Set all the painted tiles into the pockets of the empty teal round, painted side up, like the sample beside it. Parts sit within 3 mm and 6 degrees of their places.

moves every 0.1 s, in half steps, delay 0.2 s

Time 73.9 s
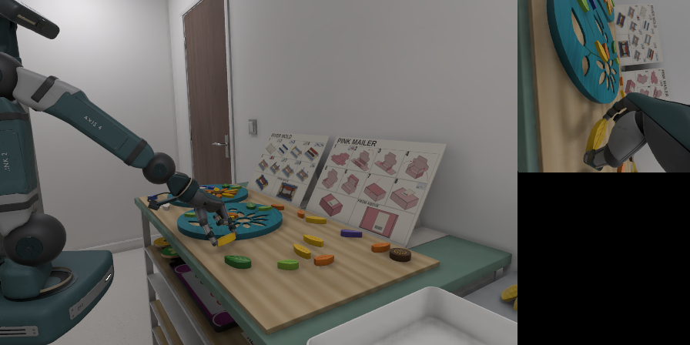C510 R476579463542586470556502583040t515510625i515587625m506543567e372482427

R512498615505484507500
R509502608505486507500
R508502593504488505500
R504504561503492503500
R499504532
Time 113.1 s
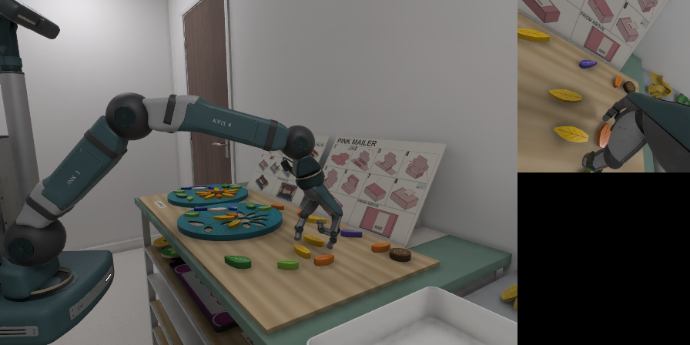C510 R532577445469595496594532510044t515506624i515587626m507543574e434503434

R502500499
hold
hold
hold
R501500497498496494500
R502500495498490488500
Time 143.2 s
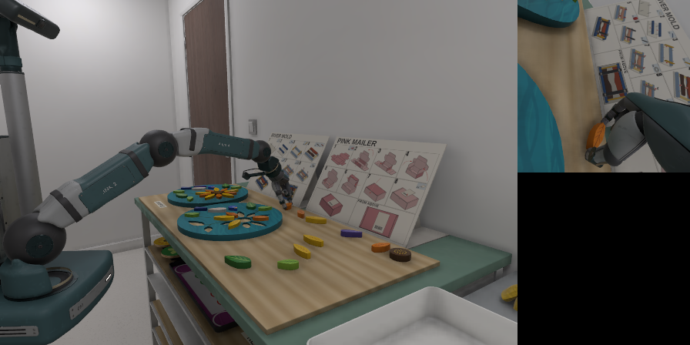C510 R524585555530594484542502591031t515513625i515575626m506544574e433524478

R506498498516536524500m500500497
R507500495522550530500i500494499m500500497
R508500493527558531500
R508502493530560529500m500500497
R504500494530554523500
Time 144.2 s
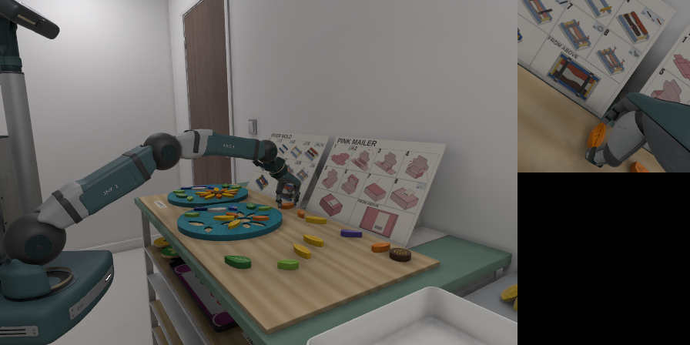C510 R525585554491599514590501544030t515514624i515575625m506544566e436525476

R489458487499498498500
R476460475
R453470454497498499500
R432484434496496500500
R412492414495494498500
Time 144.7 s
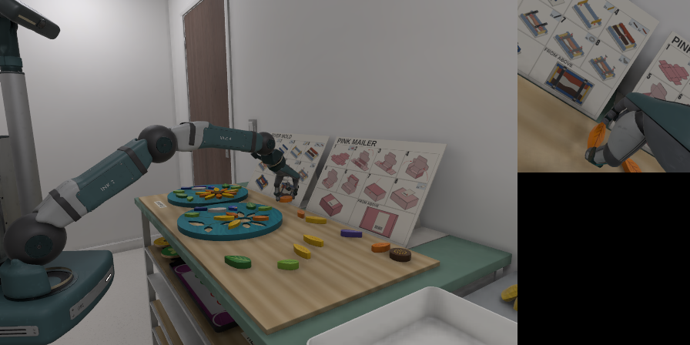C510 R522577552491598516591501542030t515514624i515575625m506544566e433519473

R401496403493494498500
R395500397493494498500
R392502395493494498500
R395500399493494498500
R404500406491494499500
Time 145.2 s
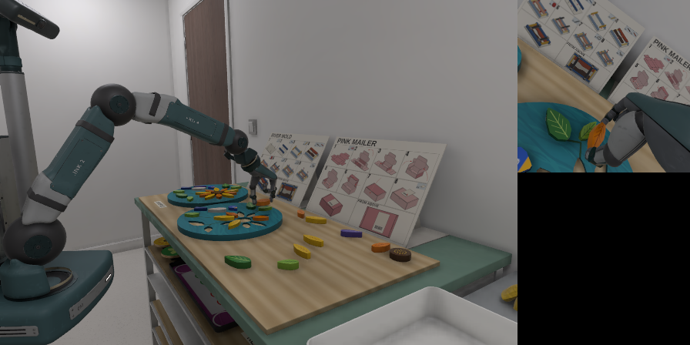C510 R499575529493599512589501546030t515514624i515575625m506544566e413494456

R422504423
R439508442494498500500
R465510464496498501500
R485510484
hold
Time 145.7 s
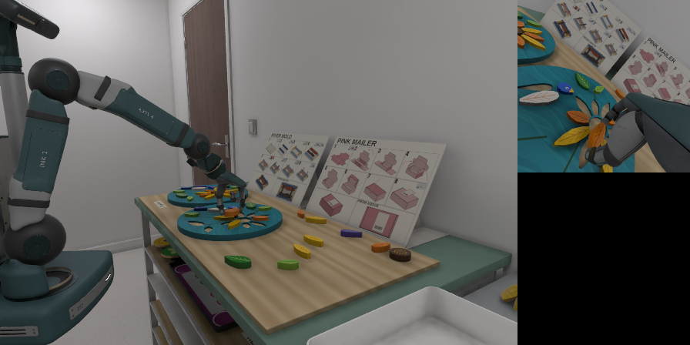C510 R476576506495600507587501549030t515514624i515575625m506544566e392483440

R500502500
hold
hold
R500500500
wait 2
R502502499499498498500t499506499i501494499
R502504499
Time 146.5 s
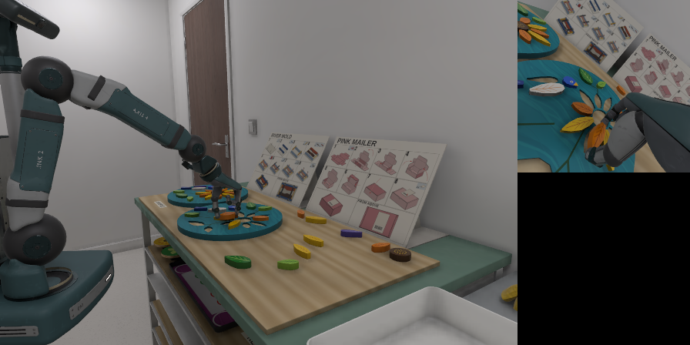C510 R474577504495600506587502549030t515514624i515575625m506544566e390483439

R502508499
R500512500
R500516500501500497500
R500516500
R500512500500500500500
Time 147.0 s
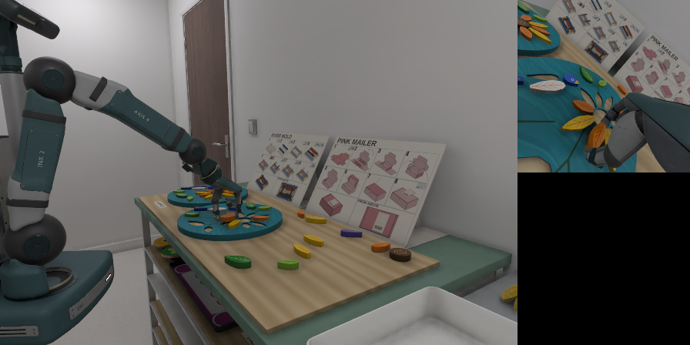C510 R475579504495600505587501550030t514514624i515574625m506544566e391483439

R500508500
R500504500
hold
hold
Rt501506500
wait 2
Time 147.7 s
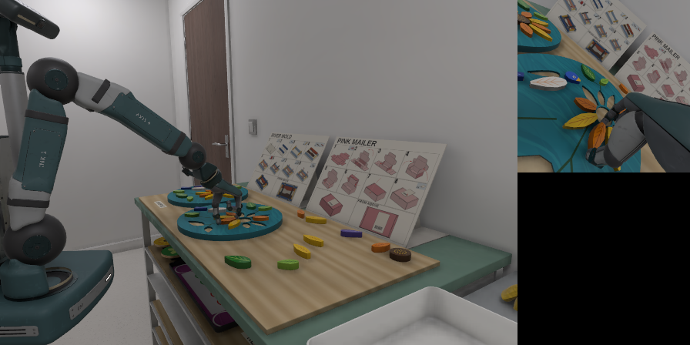C510 R475582504496600506586501550030t514514624i515575625m506544566e392483440

Rt500503500i500497500
R500498500t499500500i500501500
Rt500498500i500502500
R500496500t500496500i500504500
R500494500t500494500i500508500m500500502
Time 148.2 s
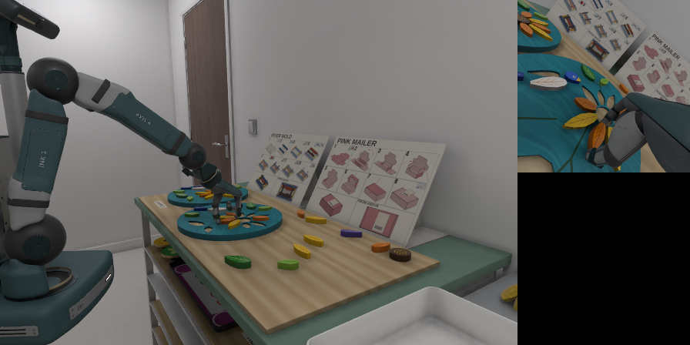C510 R475582504496600506586501550031t514513624i515575625m506544566e392483440

R500488500t501497500i500507500m500500505
R500478500t501500500i500504500m500500506
R500466500t501502500m500500505
R499456498m500500503
R500450500m500500502
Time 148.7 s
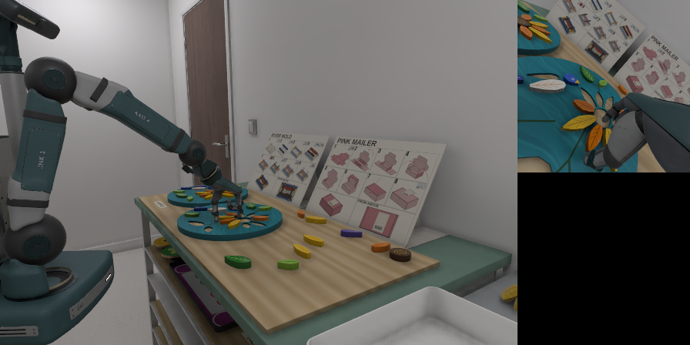C510 R475579504496600506586501550040t514508624i515583625m506543570e391483439

R500448500497494499500
R501452502493490498500
R499464503493488498500
R499478503495490498500
R500490500
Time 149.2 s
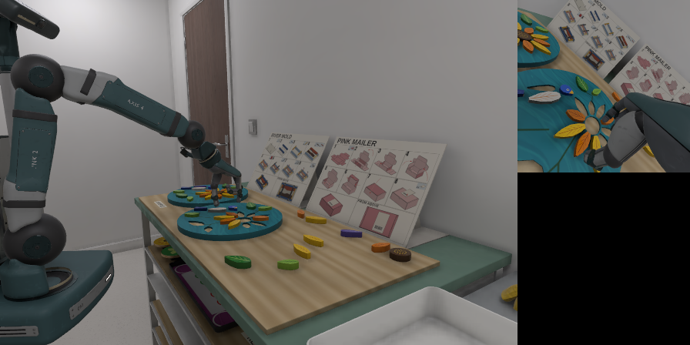C510 R475566504497600503585501553038t515510624i515583625m506543574e387482436

hold
R500500500500500500500
hold
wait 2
B500500498
B500500492
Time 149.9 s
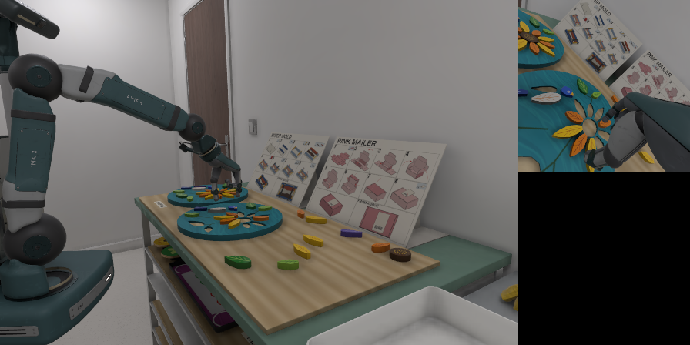C510 R475563505498600500582502557038t515510624i515583625m506543574e386482436

B500500482
B500500472
R501500497 B500500463
B500500455
B500500447
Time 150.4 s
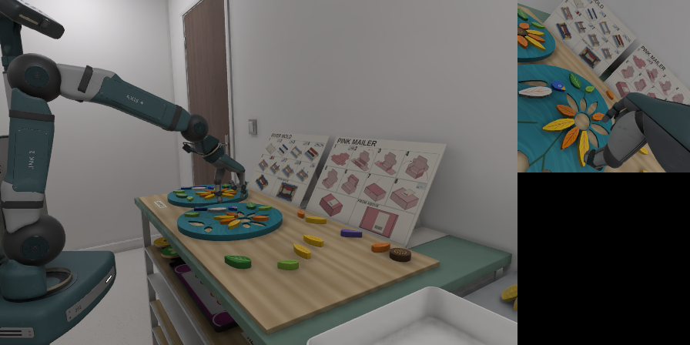C510 R479563498498600500586502552038t515510624i515583625m506543574e387482435

B500500440
B500500434
R501500497 B500500429
B500500425
B500500420
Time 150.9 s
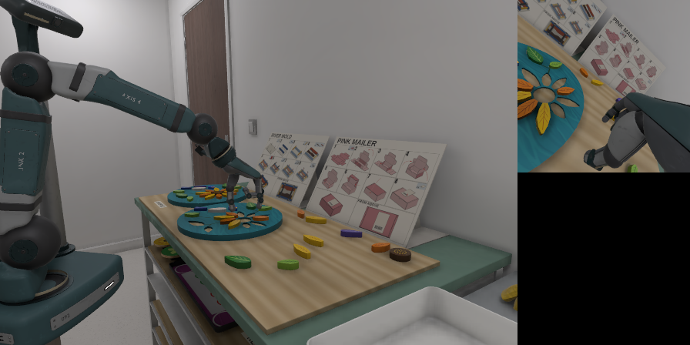C510 R492563467498600501596502529038t515510624i515583625m506543574e387482428

B500500418
B500500417
B500500418
B500500418
B500500420
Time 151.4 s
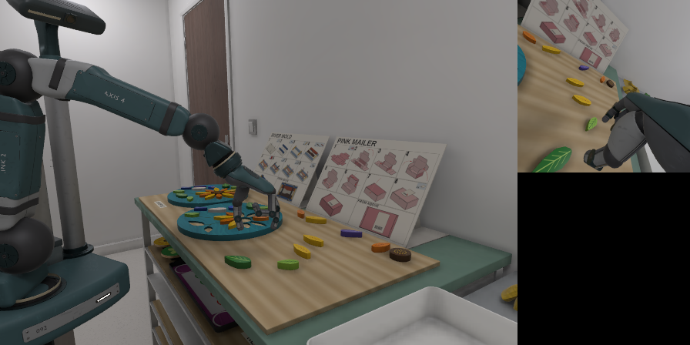C510 R498563426498600501600502499038t515510624i515583625m506543574e386482421

B500500424
B500500428
B500500433
B500500439
B500500446
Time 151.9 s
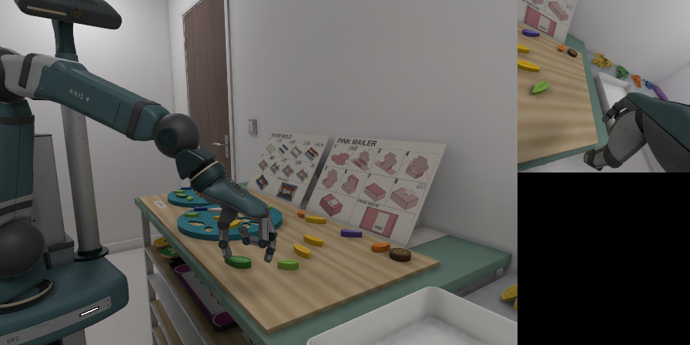C510 R492563389499600502596502472038t515510624i515583625m506543574e382482415

R500500500 B500500455
B500500463
B500500471
R500498500 B500500480
B500500490
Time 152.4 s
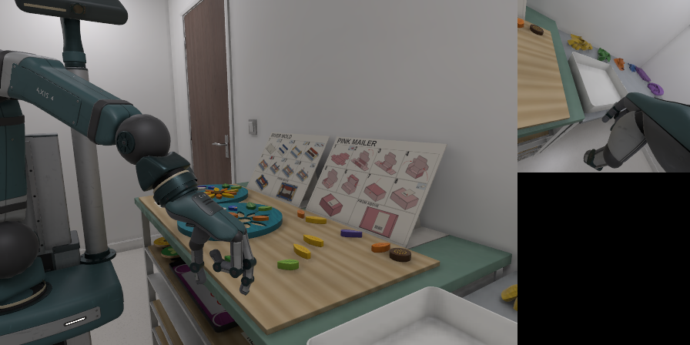C510 R484563370499600502591502458038t515510624i515583625m506543574e380482412

R501500502 B504500498
B515500501
B529500501
B542500500
B553500500
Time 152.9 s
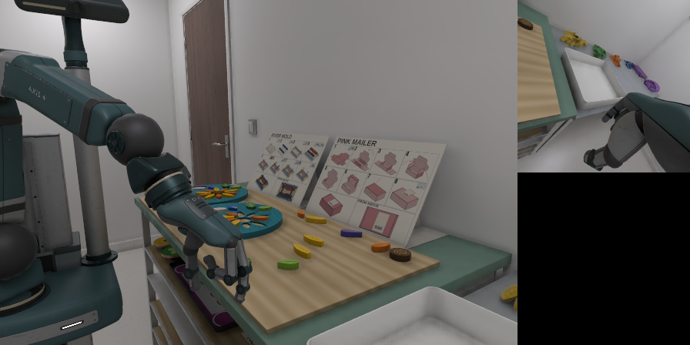C510 R484563364499600502590501456038t515510624i515583625m506543574e381482409

B559500500
B561500500
B560500500
B555500500
B546500500
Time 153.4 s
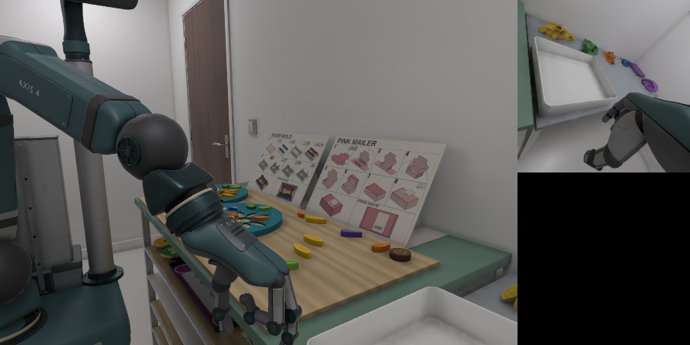C510 R500563335499600502590502455038t515510624i515583625m506543574e397482380

B534500500
B520500501
hold
B500500506
B499500513
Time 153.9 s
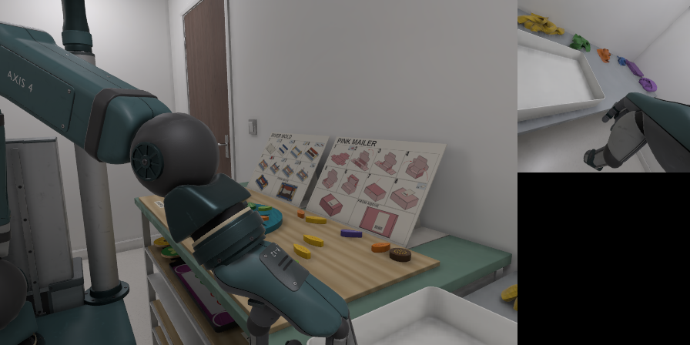C510 R508563321499600502590502456038t515510624i515583625m506543574e405482366

B500500522
R500500500 B500500530
B500500538
B500500545
R500500500 B500500552
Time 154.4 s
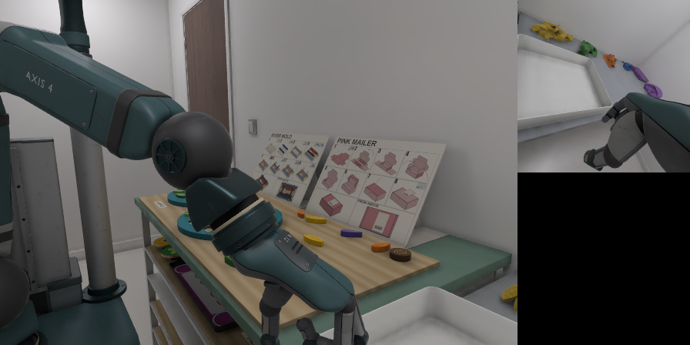C510 R512563331499600502593502462038t515510624i515583625m506543574e406482367

R501500502 B500500558
B500500563
B500500568
B500500573
B500500577
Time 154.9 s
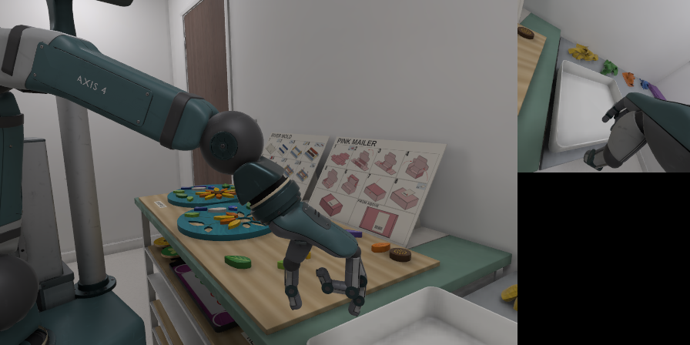C510 R520563358499600502598502482038t515510624i515583625m506543574e409482371

B500500580
B500500582
B500500585
B500500585
R499500503500498500500 B500500585
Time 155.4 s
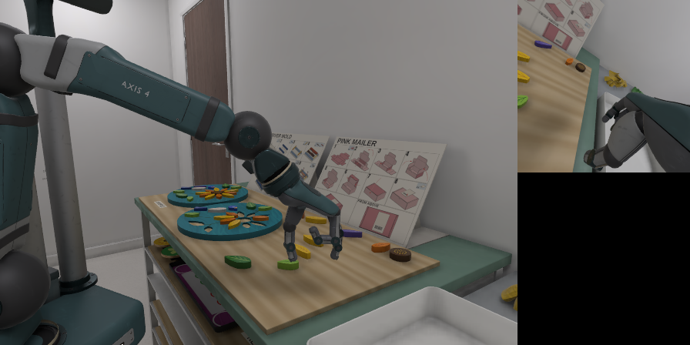C510 R522563398498600501599502512038t515510624i515583625m506543574e411482378

B500500584
R500500500500500500500 B500500582
B500500580
B500500577
B500500573
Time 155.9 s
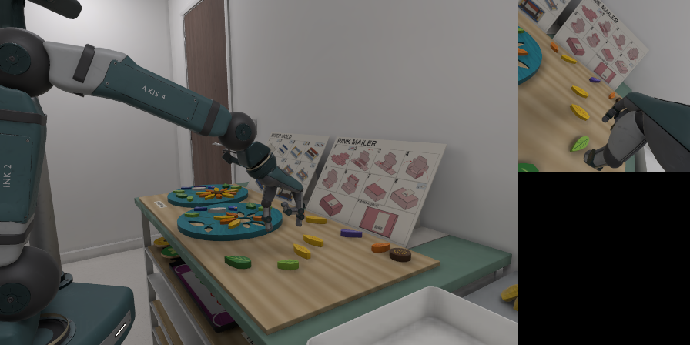C510 R511563439498600501591502542038t515510624i515583625m506543574e412482385

B500500568
B500500563
B500500557
B500500551
B500500544
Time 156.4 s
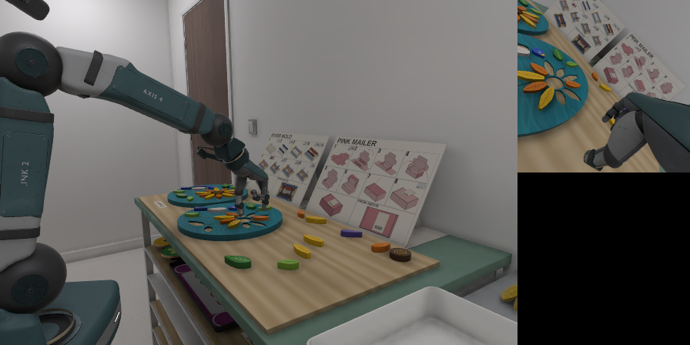C510 R491563471498600500576502565038t515510624i515583625m506543574e411482393

R502500499 B500500537
B500500529
B500500521
R499500498 B500500513
hold
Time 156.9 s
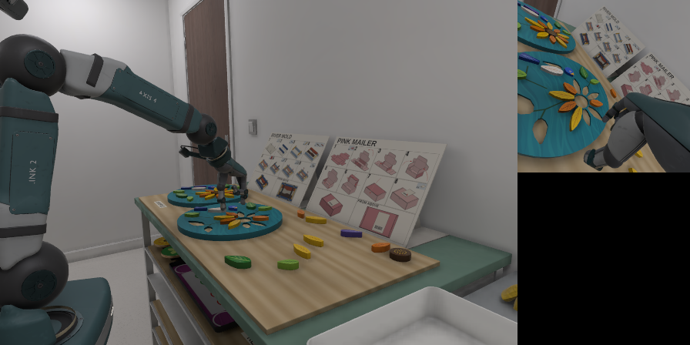C510 R480563483498600500567502574038t515510624i515583625m506543574e410482395

hold
hold
R515500507499498498500t500505500i500495500 B500500500
R534500515497498497500
R558500529494494496500i500495500
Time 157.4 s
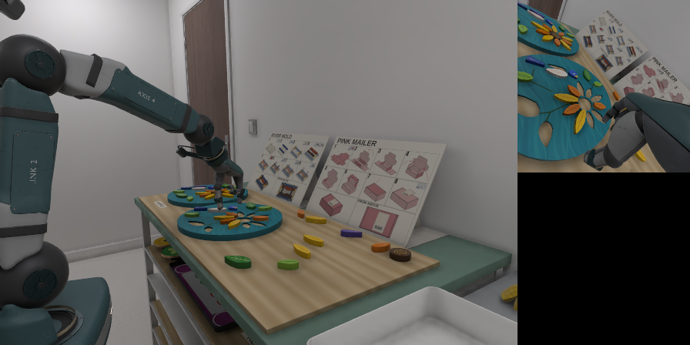C510 R479563484498600500566502575038t515510624i515583625m506543574e409482396

R581500540493492492500t500504500i500495500
R603500546491488488500i500495500
R617500554492486486500t500503500
R627502559492484484500t501500500
R630504560491482482500t500505499i500495499m500500499
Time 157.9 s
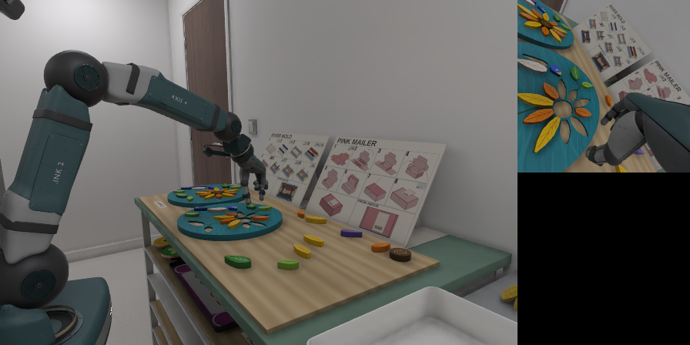C510 R499563494505600493560503580028t515517624i515575626m506543574e421486408

R626512557491482482500t500503500i500499500m500500501
R619524553492484484500t500503500i500496500m501500500
R601538547494486485500t500500501i500502500m500500501
R585548538494488485500
R557550526498490488500i500502500
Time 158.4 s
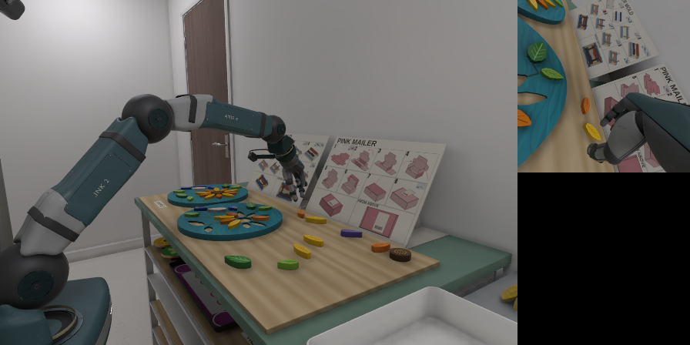C510 R532567509520597486548503588022t515520624i515572625m506543574e444504427

R531548514
R513536506500498496500
R504526500
hold
hold
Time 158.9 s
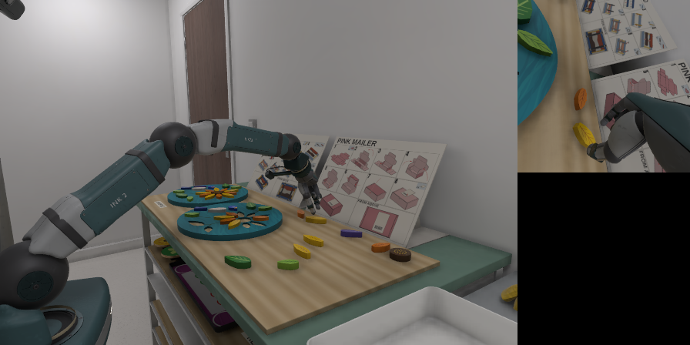C510 R543579514527595485543502590024t515520625i515574625m506543574e454518435

R500500500
hold
hold
hold
R501510497t500507500i500495500
R505520496
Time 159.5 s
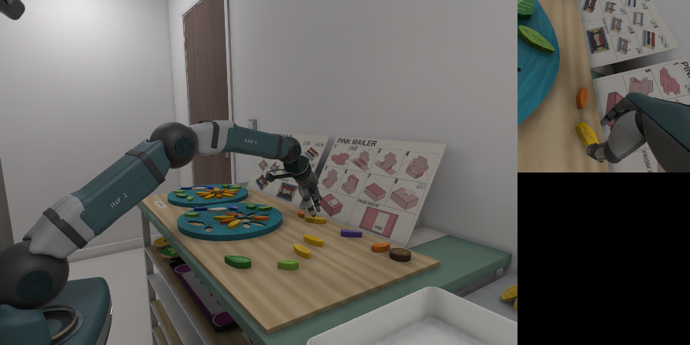C510 R543580514527595486543501590024t515520625i515574625m506543574e454518435

R507526495i500495500
R505524496t500506500i500495500
R501514497t500505500i500495500
R501504497500500500500t500505500i500495500
Rt500506500i500495500
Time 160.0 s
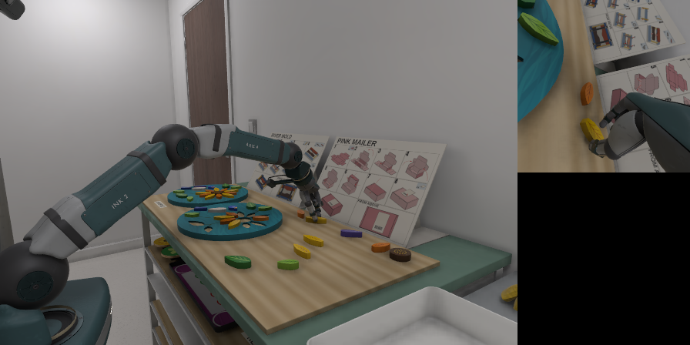C510 R544585513527595485543502590014t515527625i515568625m506543574e455519435

Rt500503499i500497499
Rt500504498i500496498m500500497
hold
R500500500501502502500i500497499m500500497
R501498502503510507500m500500497
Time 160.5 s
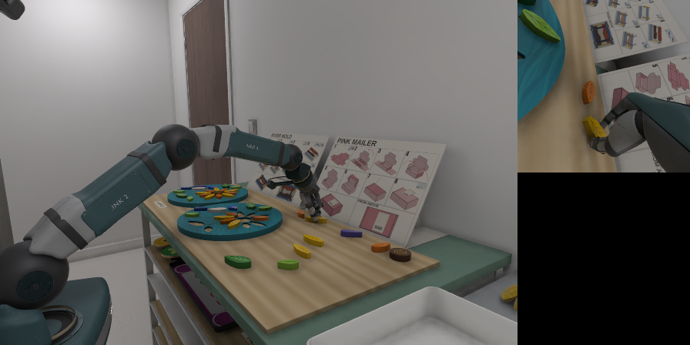C510 R544585513527595485543502590009t515530625i515565625m506543573e455519435

R503498501508520514500
R506500498515536522500
R507500495521548528500i501496499m500500498
R507500495526554529500
R505500496527552526500
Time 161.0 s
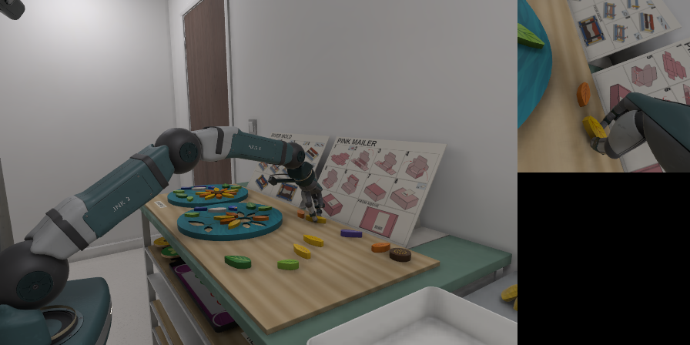C510 R544585513515598488556502583009t515531624i515565625m506544569e457522435

R503500497522542519500t500504499
R503498497515528511500
R501490497508516505500m500500499
R499480498i500496499
R497468497500500500500
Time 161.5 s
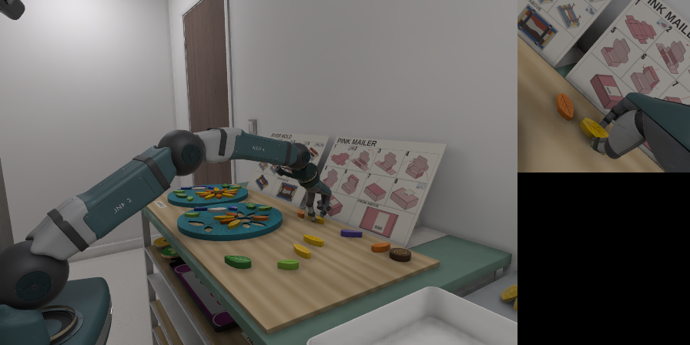C510 R544585513494600506584502554008t515531624i516565625m506544568e458522434

R487460494
R462462489497494499500
R432468483495488498500
R401480476494482496500
R382492470494480496500
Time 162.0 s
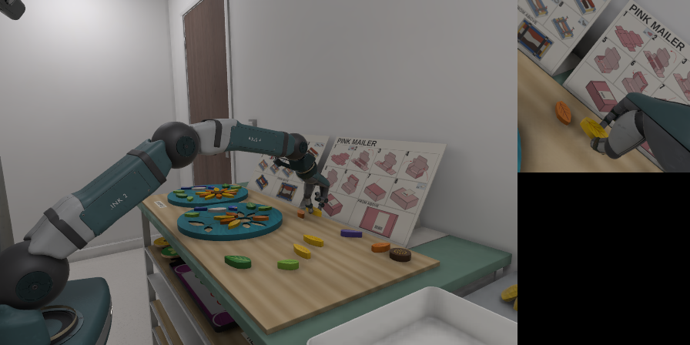C510 R541577511493599507584502554008t515531624i515565625m506544567e455516432

R374498466494478496500
R377500470492478497500
R392504475492480497500
R413508479495484498500
R446510488497490499500
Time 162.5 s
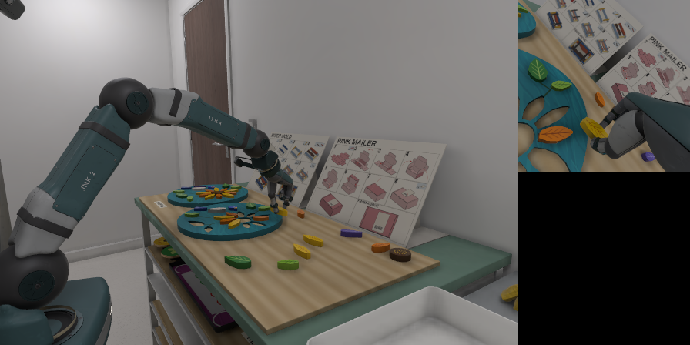C510 R511575503497600501573501568008t515531624i515565625m506544567e435495420

R475510497498494501500
R492508501
hold
hold
hold
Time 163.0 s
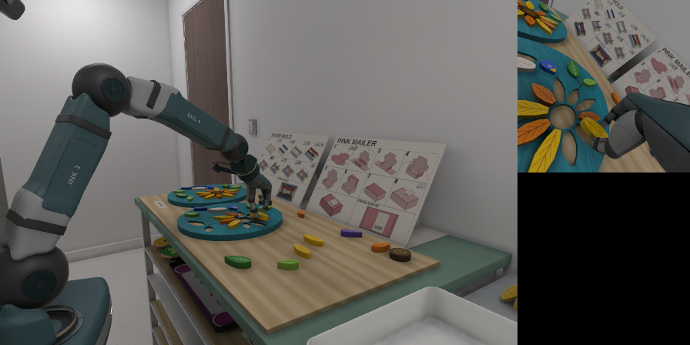C510 R499577500499600499567502574008t515531624i515565625m506544567e428491416

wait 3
R497500499503502501500
R497504497504504500500
R497508497504504500500
R499512496
R499516498
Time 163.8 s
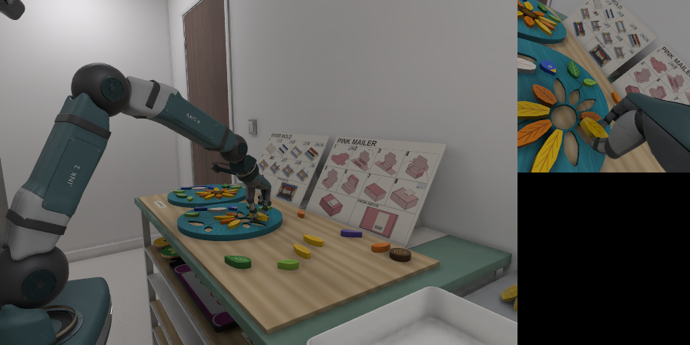C510 R498577500498600500568501573008t515531624i515565625m506544567e427490416

R500516500
R500514500
R500510500
hold
hold
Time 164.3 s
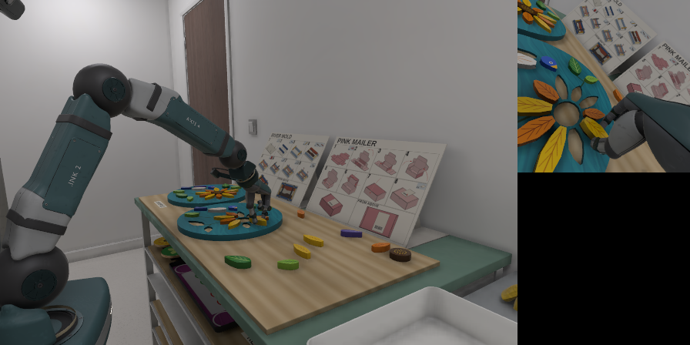C510 R498581500498600501569500572008t515531624i515565625m506544567e428491416

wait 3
R500498500
R500496500
R499496498500502500500
R501498497
R502502499
